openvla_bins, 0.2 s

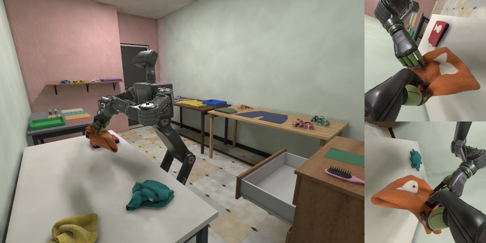R -552 52 1158, -41 88 -23, 67 11 -74, 2, tips 17 43 122, 21 62 126, 4 59 126, -13 53 122, -28 54 109. L -491 68 1052, -33 94 -7, 64 17 -75, 0, tips 15 -45 123, 15 -63 125, 7 -45 63, -10 -43 56, -22 -42 51. Base. Camera 1370, -2 -96 -27

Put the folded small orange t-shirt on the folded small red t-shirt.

128 128 129 128 128 128 0 128 128 128 128 128 128 128 128 128 128 128 128 128 128 128 128 128 129 128 128 128 0 128 128 128 128 128 128 128 128 128 128 128 128 128 128 128 121 106 128
